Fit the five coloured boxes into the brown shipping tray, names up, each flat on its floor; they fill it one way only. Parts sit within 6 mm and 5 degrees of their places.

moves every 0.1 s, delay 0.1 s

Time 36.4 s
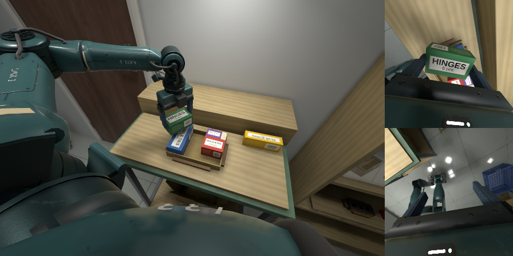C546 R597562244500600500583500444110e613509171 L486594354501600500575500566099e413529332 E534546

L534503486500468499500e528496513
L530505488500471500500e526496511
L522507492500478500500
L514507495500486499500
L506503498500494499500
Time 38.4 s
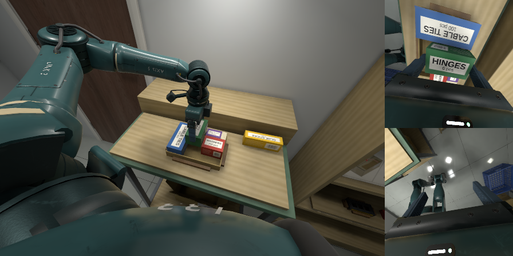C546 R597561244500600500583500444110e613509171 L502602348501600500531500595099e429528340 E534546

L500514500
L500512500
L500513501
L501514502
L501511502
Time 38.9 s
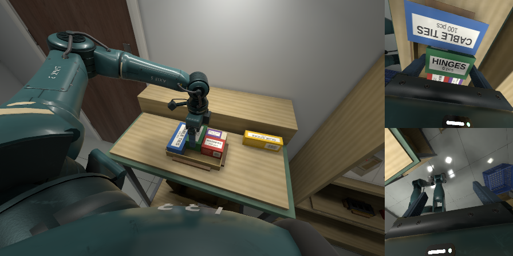C546 R597561244500600500583500444110e613509171 L502610348501600500531500595099e431532340 E534546

L501505501
L500501500500500500500
hold
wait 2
L500500500500500500510
L500500500500500500509
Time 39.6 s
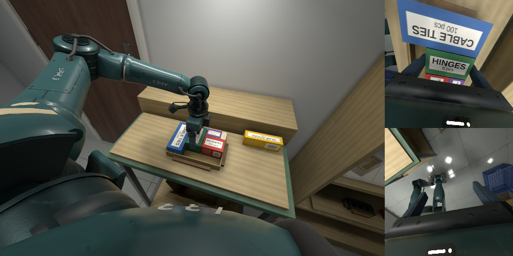C546 R597561244500600500583500444110e613509171 L502613349501600500531500595099e432533341 E534546

hold
hold
hold
hold
L500493500
L502483500
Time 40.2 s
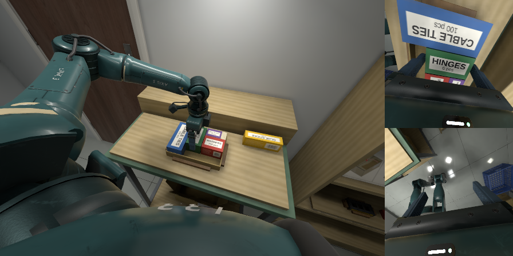C546 R597561244500600500583500444110e613509171 L502612349501600499531500595108e432533341 E534546

L508472500
L516466499e513484502
L531471499500499500500e528484505
L544482499500499501460e542489507
L551494498500499501460e551496506
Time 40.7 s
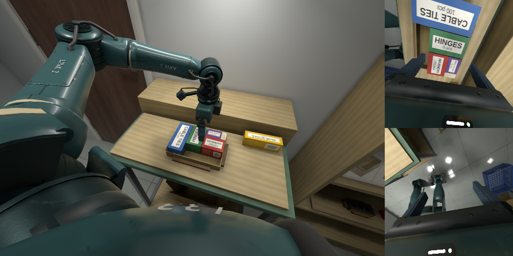C546 R597562244500600500583500444110e614509171 L513598349501600500530500595107e437527342 E534546

L554502498500499500460
L555507498500499500462
L555508498
L555507498501499499500
L554507498501499499500
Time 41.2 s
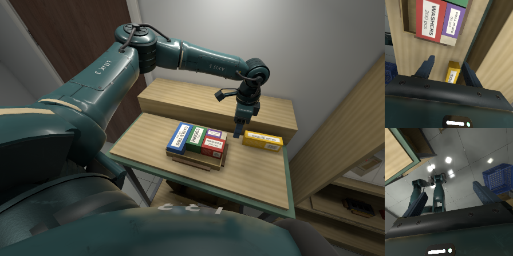C546 R597561244500600500583500444110e613509171 L542600348500600499529501596062e467528342 E534546

L551507498
L545506499501499500500
L535505499
L522503500
L510502501
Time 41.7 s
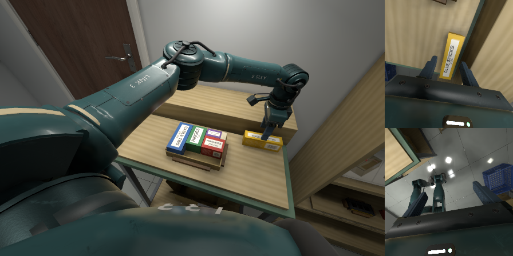C546 R597562244500600500583500444110e613509171 L566603347500600500527500596055e492534334 E534546

hold
hold
hold
hold
L500503501
L500508501
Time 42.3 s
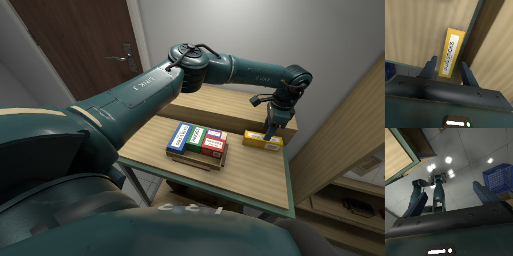C546 R597562244500600500583500444110e613509171 L567603347500600500527500596055e495535332 E534546

L500513501
L500516501
L501514500
L500510500
L500505500
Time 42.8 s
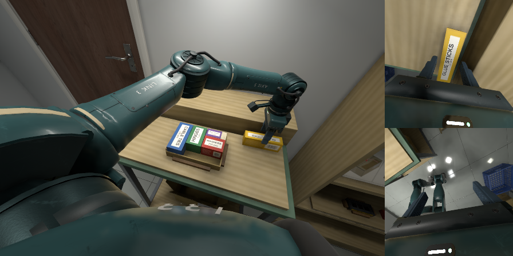C546 R597562244500600500583500444110e613509171 L567609347500600500527500596055e496539331 E534546

hold
hold
L500500500500500500472
hold
hold
hold
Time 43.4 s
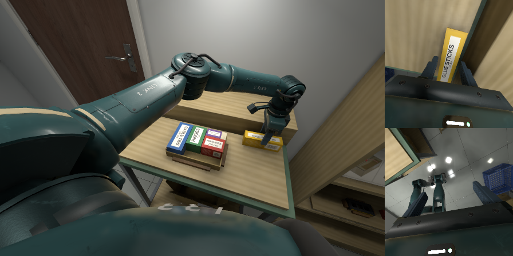C546 R597562244500600500583500444110e613509171 L567611347500600500527500596046e496539331 E534546

hold
hold
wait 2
L499492500
L497483499
L491472497
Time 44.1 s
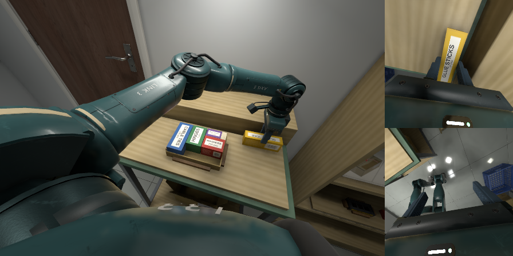C546 R597562244500600500583500444110e613509171 L567610347500600500527500596038e496539332 E534546

L481466495
L468468491500501500500e464472516
L456477487
L449486485499501500500
L447491485
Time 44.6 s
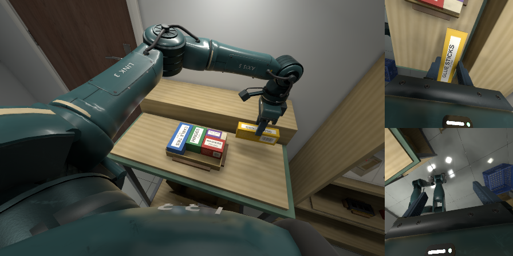C546 R597562244500600500583500444110e613509171 L554595343501600501528499596038e480527339 E534546

L447494485499501501500
L447494484
L447494484500501501500
L447496484
L451501486499501501500
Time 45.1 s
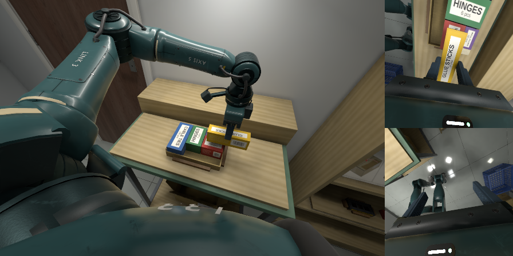C546 R597562244500600500583500444110e613509171 L525591335501600501530499595038e452522343 E534546

L457506488499501501500e460502494
L471510492
L486512495
L495508498
L499503500
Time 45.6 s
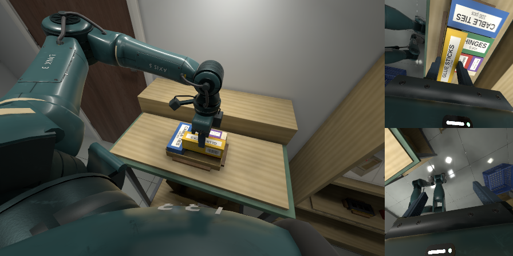C546 R597561244500600500583500444110e613509171 L507594329500600500531500595038e435524341 E534546

hold
hold
hold
L501501498
L501502497
L500504498
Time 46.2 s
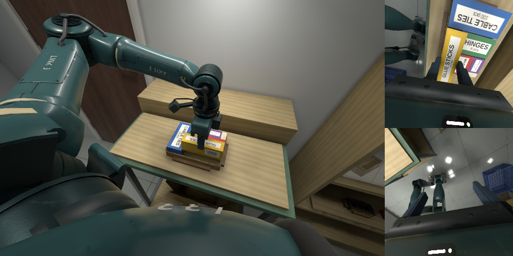C546 R597561244500600500583500444110e613509171 L507596328500600500531500595038e434524341 E534546

L500505500
L500505500
L500505500
L500505500
L500505501
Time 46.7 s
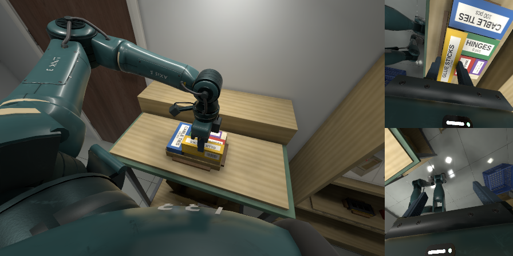C546 R597561244500600500583500444110e613509171 L506598328500600500531500595038e435526341 E534546

L499505501
L499505501
L500505501
L500505501
L499505501
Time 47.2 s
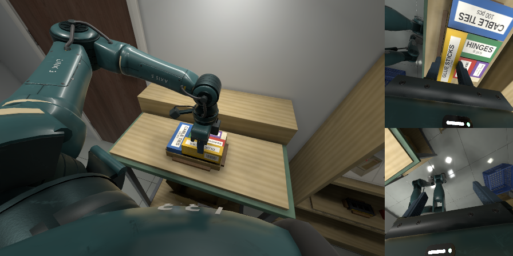C546 R597561244500600500583500444110e613509171 L506601329500600500531500595038e435527341 E534546

L499505501
L500505500
L501505500
L501505500
L500505500
